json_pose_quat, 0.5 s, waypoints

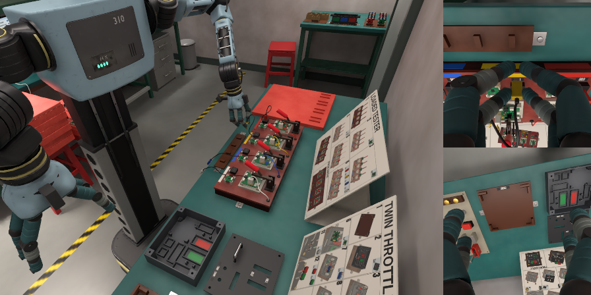R 417 -359 339, 0 0 -100, 0 100 0, 112, tips 19 -66 131, 19 66 131, -19 66 131, -19 -66 131. L 302 365 91, 24 4 -97, -16 99 1, 3, tips 18 10 131, 19 -9 131, -19 -13 132, -19 13 132. Base. Camera 787 -400 707, -48 60 -64, 81 59 -5
{"right": {"position": [0.417, -0.359, 0.339], "rotation": [0.001, 0.000, -1.000, 0.000], "gripper": 0.112, "thumb": [0.019, -0.066, 0.131], "index": [0.019, 0.066, 0.131], "middle": [-0.019, 0.066, 0.131], "ring": [-0.019, -0.066, 0.131]}, "left": {"position": [0.302, 0.365, 0.091], "rotation": [0.122, -0.077, 0.989, 0.012], "gripper": 0.003, "thumb": [0.018, 0.010, 0.131], "index": [0.019, -0.009, 0.131], "middle": [-0.019, -0.013, 0.132], "ring": [-0.019, 0.013, 0.132]}, "base": [0.000, 0.000, 0.000]}

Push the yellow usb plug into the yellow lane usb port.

{"right": {"position": [0.418, -0.359, 0.339]}, "left": {"position": [0.346, 0.374, 0.079], "rotation": [0.155, -0.080, 0.985, 0.015], "index": [0.019, -0.010, 0.131], "middle": [-0.019, 0.000, 0.127], "ring": [-0.019, 0.000, 0.127]}}
